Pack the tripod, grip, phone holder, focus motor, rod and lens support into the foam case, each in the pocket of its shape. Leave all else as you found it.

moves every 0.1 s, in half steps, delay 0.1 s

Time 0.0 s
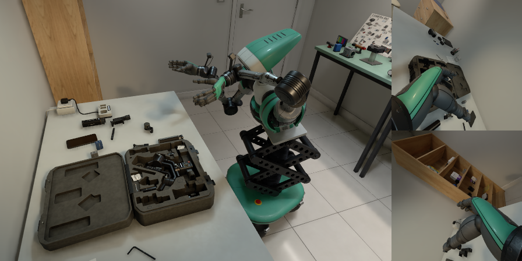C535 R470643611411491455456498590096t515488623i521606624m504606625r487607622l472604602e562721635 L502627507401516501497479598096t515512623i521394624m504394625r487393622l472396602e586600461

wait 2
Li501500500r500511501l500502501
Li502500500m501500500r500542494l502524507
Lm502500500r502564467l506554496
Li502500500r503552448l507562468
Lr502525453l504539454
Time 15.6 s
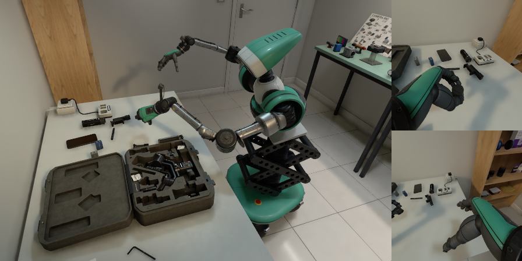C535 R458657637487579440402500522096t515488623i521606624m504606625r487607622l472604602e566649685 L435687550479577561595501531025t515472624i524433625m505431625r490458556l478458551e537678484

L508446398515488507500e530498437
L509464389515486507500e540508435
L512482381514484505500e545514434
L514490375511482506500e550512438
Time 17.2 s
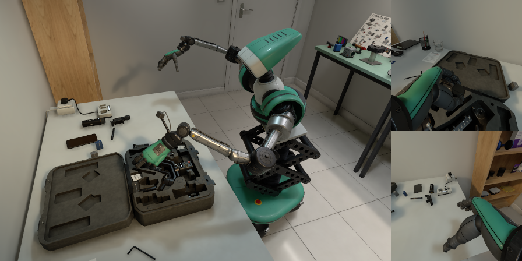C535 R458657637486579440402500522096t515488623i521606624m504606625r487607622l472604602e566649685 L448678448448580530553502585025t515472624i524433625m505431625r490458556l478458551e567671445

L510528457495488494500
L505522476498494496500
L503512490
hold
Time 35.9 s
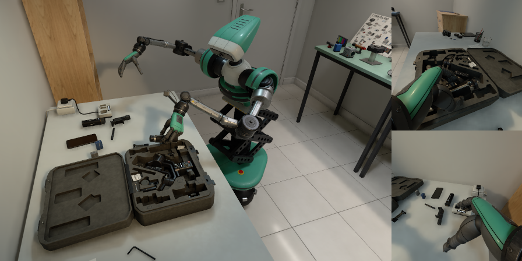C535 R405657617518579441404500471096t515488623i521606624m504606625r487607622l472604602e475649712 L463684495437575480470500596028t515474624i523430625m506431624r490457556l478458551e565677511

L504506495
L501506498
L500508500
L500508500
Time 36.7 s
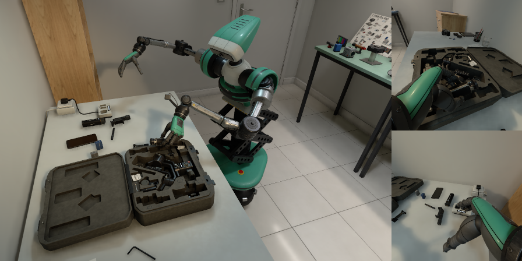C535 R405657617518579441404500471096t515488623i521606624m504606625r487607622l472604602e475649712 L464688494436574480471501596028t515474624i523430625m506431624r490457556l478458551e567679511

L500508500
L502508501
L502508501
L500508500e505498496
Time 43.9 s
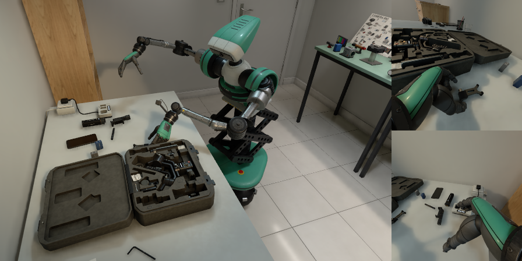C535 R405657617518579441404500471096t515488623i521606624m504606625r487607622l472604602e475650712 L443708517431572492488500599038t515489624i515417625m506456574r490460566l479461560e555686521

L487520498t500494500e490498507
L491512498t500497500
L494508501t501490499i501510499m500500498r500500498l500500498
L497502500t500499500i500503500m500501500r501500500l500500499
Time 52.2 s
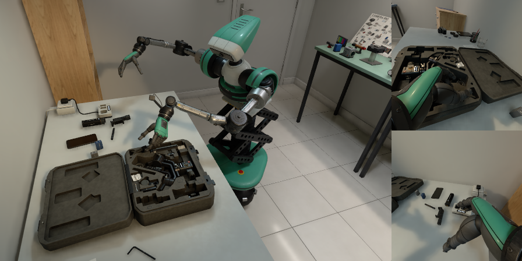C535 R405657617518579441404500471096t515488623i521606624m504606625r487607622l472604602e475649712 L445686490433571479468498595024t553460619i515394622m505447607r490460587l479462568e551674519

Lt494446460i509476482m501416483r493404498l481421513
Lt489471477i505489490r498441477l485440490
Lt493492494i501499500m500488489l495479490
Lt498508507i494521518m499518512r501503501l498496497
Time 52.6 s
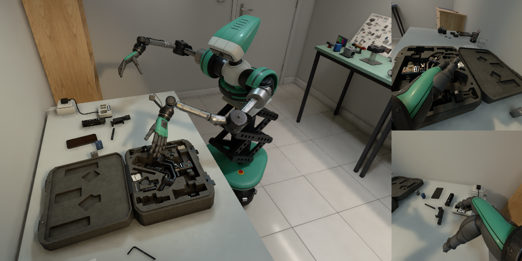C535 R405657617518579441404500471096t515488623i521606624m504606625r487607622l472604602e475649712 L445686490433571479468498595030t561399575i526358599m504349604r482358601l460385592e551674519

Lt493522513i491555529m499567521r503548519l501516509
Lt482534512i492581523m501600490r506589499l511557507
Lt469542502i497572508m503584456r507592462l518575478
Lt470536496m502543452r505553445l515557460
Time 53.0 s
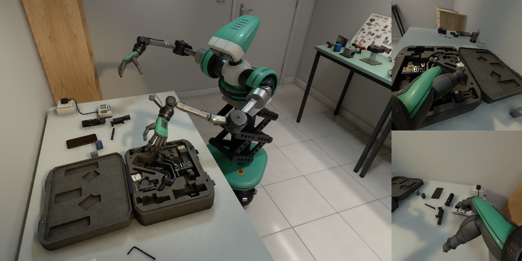C535 R405657617518579441404500471096t515488623i521606624m504606625r487607622l472604602e475649712 L445686490433571479468498595000t548424589i516425629m505434615r487428616l466421604e551674519

Lt480522493i501514497l510522461
Lt489512496i500503499m500501492
Lt493505496l501500494
L502498501501500498500t496502497r500500499
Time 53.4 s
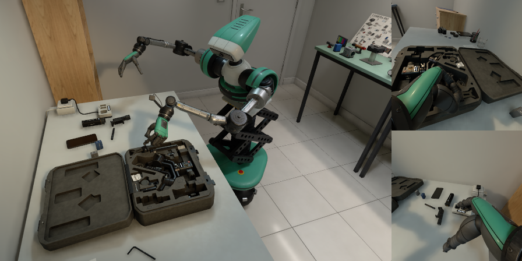C535 R405657617518579441404500471096t515488623i521606624m504606625r487607622l472604602e475649712 L445686490433571479468498595000t524455584i517451625m506456575r490459567l478462561e551674519

L503496502503500492500t499501498
L508496506505498481500t499501498
L512496507510498467500
L514504508512498464500
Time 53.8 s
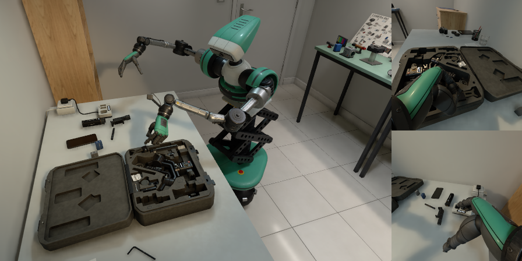C535 R405657617518579441404500471096t515488623i521606624m504606625r487607622l472604602e475649712 L446686491440578480467498594000t521456581i517452625m506456574r490459566l478461559e550673519

L514516511510498467500
L511526508507498475500
L508526503504498485500
L504520501
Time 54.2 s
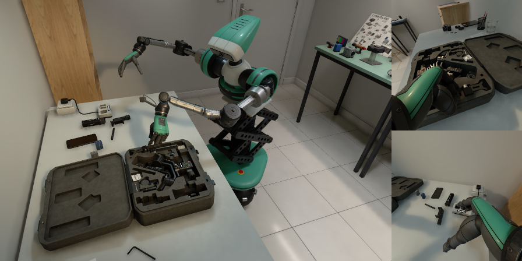C535 R405657617518579441404500471096t515488623i521606624m504606625r487607622l472604602e475649712 L450690493459590485465500594000t521456580i517452624m506456574r490459566l478461559e544668523

L502512501
L500504500
hold
hold
hold
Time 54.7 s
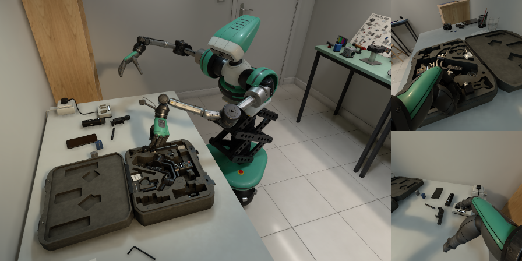C535 R405657617518579441404500471096t515488623i521606624m504606625r487607622l472604602e475649712 L450693493460590485465500594000t521456580i517452624m506456574r490459566l478461559e544669524

L497500500
L494500498
L492500497
L491500496
L490500497
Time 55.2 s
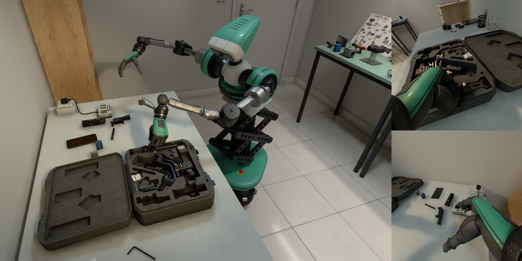C535 R405657617518579441404500471096t515488623i521606624m504606625r487607622l472604602e475649712 L449693492460590485465500594000t521456580i517452624m506456574r490459566l478461559e543669525

L490498497
L491498498
hold
hold
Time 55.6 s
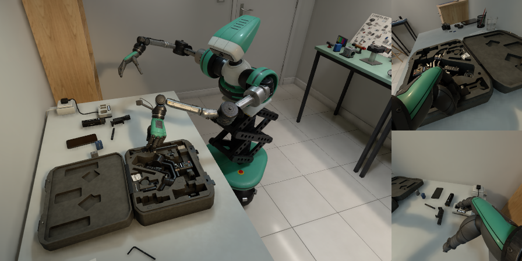C535 R405657617518579441404500471096t515488623i521606624m504606625r487607622l472604602e475649712 L446693492460590485465500594000t521456580i517452624m506456574r490459566l478461559e541668527

hold
L503500500
L504496501
L504482501e503488492
L504466501e502478494
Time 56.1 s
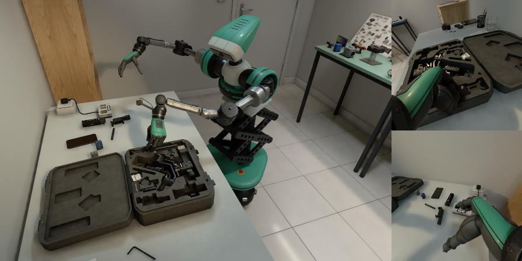C535 R405657617518579441404500471096t515488623i521606624m504606625r487607622l472604602e475649712 L447692492460590485465500594000t521456580i517452624m506456574r490459566l478461559e541668526

L503450502
L502442504
L502456501
L500470500
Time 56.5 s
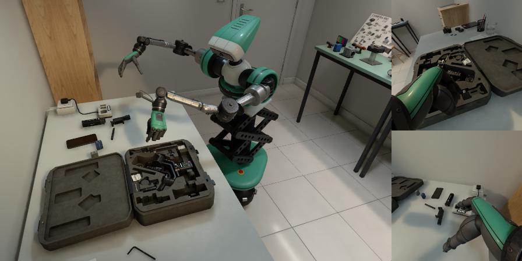C535 R405657617518579441404500471096t515488623i521606624m504606625r487607622l472604602e475649712 L447682492460590485465500594000t521456580i517452624m506456574r490459566l478461559e541663526

L500486500
hold
hold
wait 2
L514496495500502500500
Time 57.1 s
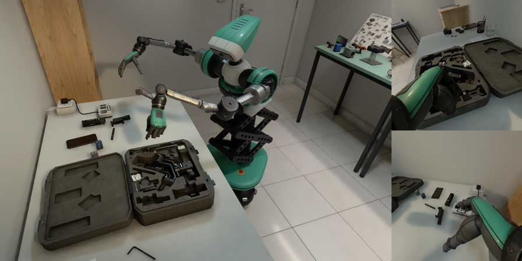C535 R405657617518579441404500471096t515488623i521606624m504606625r487607622l472604602e475649712 L447679492460590485465500594000t521456580i517452624m506456574r490459566l478461559e540661526

L530490490499506502500
L556480480499510504500
L577472471500514507500
L595466464498518509500e606520430
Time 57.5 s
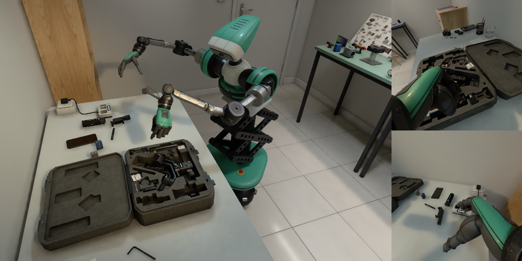C535 R405657617518579441404500471096t515488623i521606624m504606625r487607622l472604602e475649712 L456677489457589486470500595000t521456580i517452624m506456574r490459566l478461559e547663520

L606464463497518510500e617516436
L609462462497520510500e623512448
L609460462498520509500e623506460
L610460461500520510500e625500472
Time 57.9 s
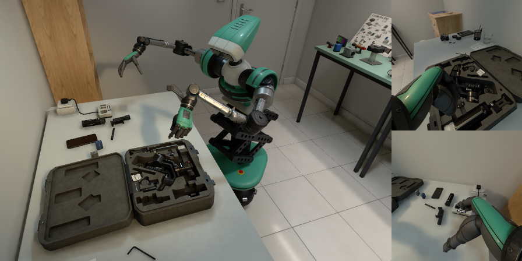C535 R405657617518579441404500471096t515488623i521606624m504606625r487607622l472604602e475649712 L478669481449585491484500599000t521456580i517452624m506456574r490459566l478461559e571667506

L609462462500520510500e628496484
L605464462500520510500e625488494
L599464465500518507500e619478505
L585470471500514507500
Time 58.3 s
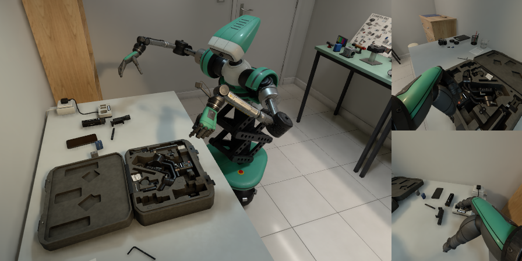C535 R405657617518579441404500471096t515488623i521606624m504606625r487607622l472604602e475649712 L500661472442581499498500600000t521456580i517452624m506456574r490459566l478461559e599666502

L565474477500512507500
L545486484500508503500
L526490489502506501500
L511494496
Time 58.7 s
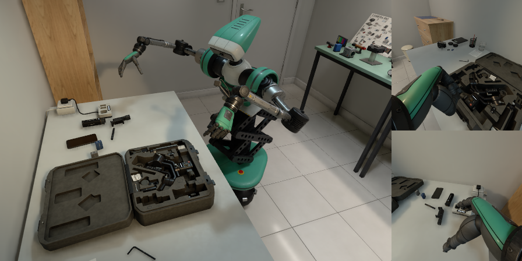C535 R405657617518579441404500471096t515488623i521606624m504606625r487607622l472604602e475649712 L513657468439579504506500600000t521456580i517452624m506456574r490459566l478461559e617662505

L504498498
hold
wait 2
B503505504
B509514510
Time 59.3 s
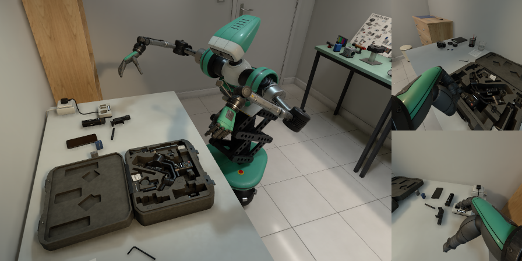C535 R405657617518579441404500471096t515488623i521606624m504606625r487607622l472604602e475649712 L514656468439579505507499600000t521456580i517452624m506456574r490459566l478461559e618661505

B516524517
B522532523
B526540529
B530546533
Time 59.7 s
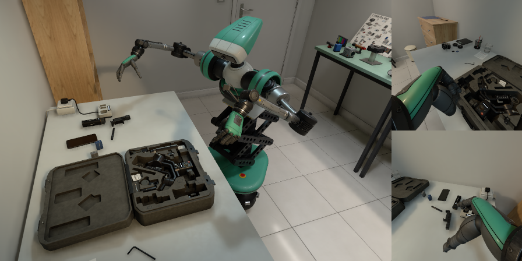C535 R407657598521579442406500467096t515488623i521606624m504606625r487607622l472604602e472649696 L522656454439579501502500600000t521456580i517452624m506456574r490459566l478461559e625661496

B532550536
B534553538
B534554539
B534553538
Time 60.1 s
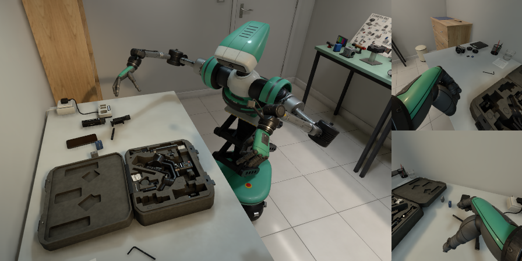C535 R414657553527579445410500457096t515488623i521606624m504606625r487607622l472604602e468649658 L544656423439579495491499600000t521456580i517452624m506456574r490459566l478461559e642661476

B532549535
B528544532
B524537527
B519530522
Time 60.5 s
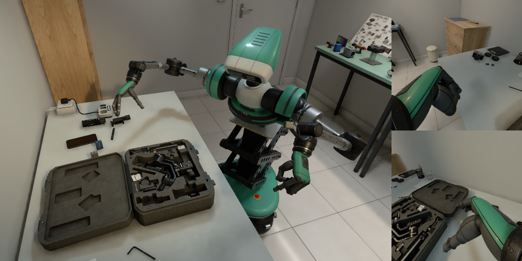C535 R426657509532579448415500447096t515488623i521606624m504606625r487607622l472604602e469649620 L569657393440579489481499598000t521456580i517452624m506456574r490459566l478461559e661661457

B514521515
B508511508
hold
hold
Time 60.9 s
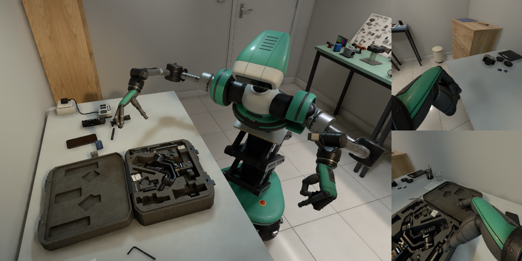C535 R433657490535579450418500443096t515488623i521606624m504606625r487607622l472604602e470649603 L582657381440579486476499597000t521456580i517452624m506456574r490459566l478461559e670661450

hold
hold
hold
hold
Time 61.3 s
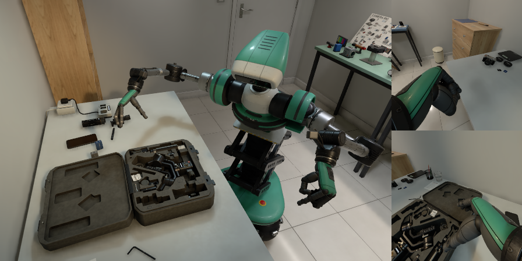C535 R433657491535579449418500443096t515488623i521606624m504606625r487607622l472604602e470649603 L582656382441579486476499597000t521456580i517452624m506456574r490459566l478461559e670661450

hold
hold
hold
hold
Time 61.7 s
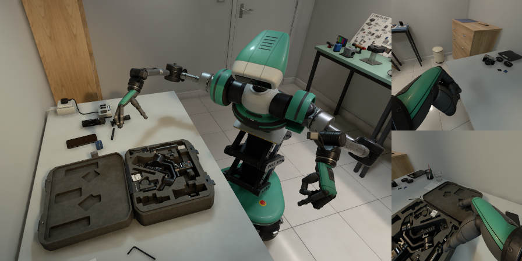C535 R433657491535579449418500443096t515488623i521606624m504606625r487607622l472604602e470649603 L582656382441579486476499597000t521456580i517452624m506456574r490459566l478461559e670661450

Rm500499500
Ri498500500m500485500r500492501l500499501
Ri496500500m500453485r500462496l502480507
Ri495500500m501444465r502437471l505448499
Rm502457453r502445450l507437472
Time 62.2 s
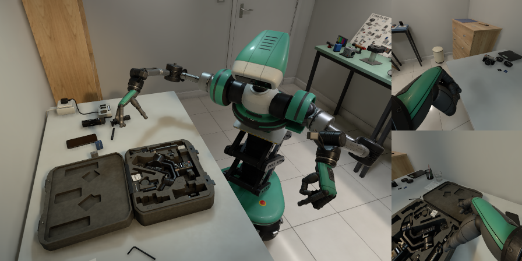C535 R433657491535579449418500443087t515488623i518605624m504574619r487583621l473593607e470649603 L582656382441579486476499597000t521456580i517452624m506456574r490459566l478461559e670661450

Ri498500500m502481463r502472451l505457452
Rr501495472
Rl500500481
Rr500501497
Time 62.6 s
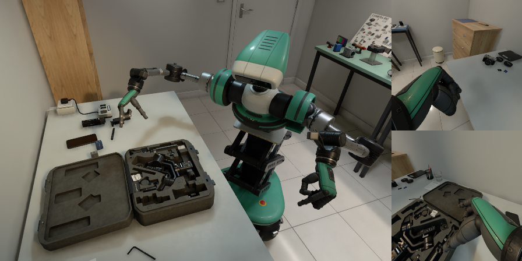C535 R433657491535579449418500443071t515488623i516605624m506544575r490540569l478539563e470649603 L582656382441579486476499597000t521456580i517452624m506456574r490459566l478461559e670661450

R497502508503500502500t500501500i500499500r500500498l501500498
R491508518508500506500t500512503i500488503m500500498r500500497l501500497
R481518538516502512500t500502501i500499501m500500499r500499499l500500499
R468532561527504518500t500501500i499500500
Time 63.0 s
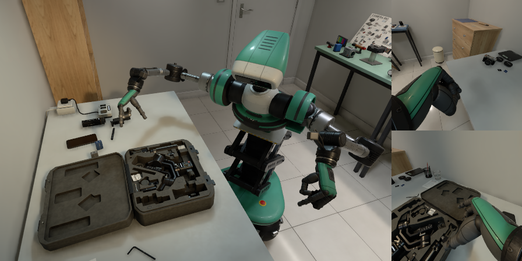C535 R431659494532582453418500443063t515493624i516599625m506543574r490540566l479539559e470649603 L582656382441579486476499597000t521456580i517452624m506456574r490459566l478461559e670661450

R459540580536504525500t500496499m500500501
R454542590542504527500
R451542594544504528500
R451540594545504530500
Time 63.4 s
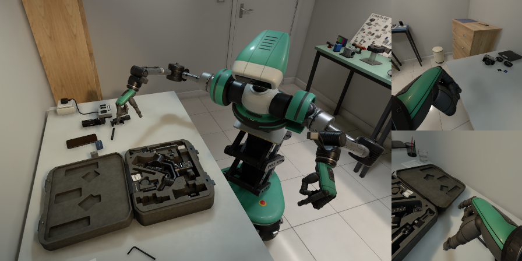C535 R421668512515596477416500446067t515490624i515602625m506543574r490540566l478539560e473651608 L582656382441579486476499597000t521456580i517452624m506456574r490459566l478461559e670661450

R451538594547504531500
R453536592548504529500
R452532589548504529500
R452530589548504529500
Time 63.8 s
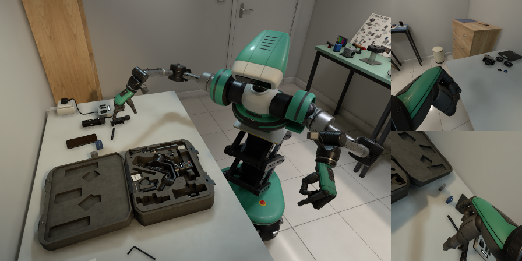C535 R410677534493599511414500449067t515490624i515602625m506543574r490540566l478539560e475653612 L582656382441579486476499597000t521456580i517452624m506456574r490459566l478461559e670661450

R455530586547504528500
R458536581543504526500
R462544569537504521500
R468554559528502516500
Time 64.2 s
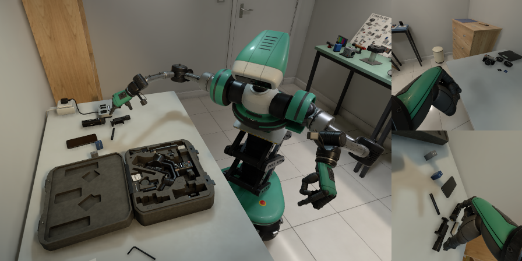C535 R400684554476587543413500452067t515490624i515602625m506543574r490540566l478539560e477655616 L582656382441579486476499597000t521456580i517452624m506456574r490459566l478461559e670661450

R475556546520500510500
R483550535514500508500e510514507
R489540524508502506500e506514505
R492526514505500504500e504514501
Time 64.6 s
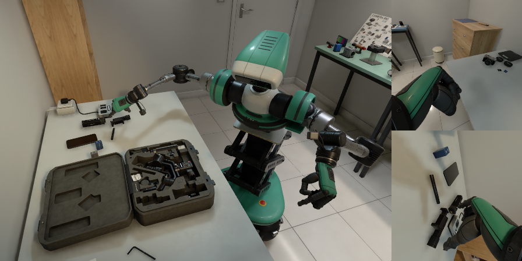C535 R395695563470578555412500452067t515490624i515602625m506543574r490540566l478539560e479658619 L582656382441579486476499597000t521456580i517452624m506456574r490459566l478461559e670661450

R497512508
R500504503
hold
hold
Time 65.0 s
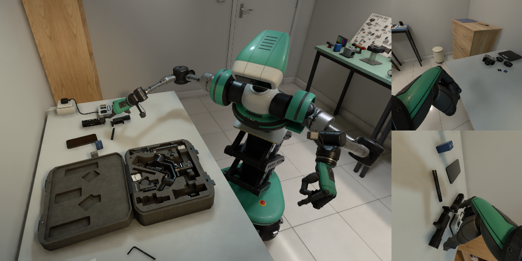C535 R394698565469577556412500452067t515490624i515602625m506543574r490540566l478539560e480660619 L582656382441579486476499597000t521456580i517452624m506456574r490459566l478461559e670661450

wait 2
R497506498
R491514496
R483528492499498502500
R479538494497496500500
